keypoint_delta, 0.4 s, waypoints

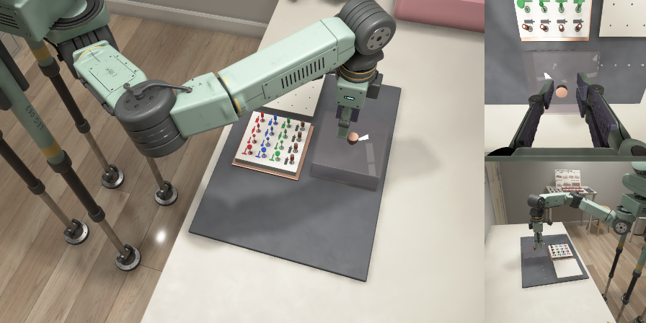R 162 730 569, 0 100 1, 32 -1 95, 36. Base. Camera 1628, -5 83 55, 100 6 0

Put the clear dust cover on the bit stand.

R518509488501500498501501498 B500500500
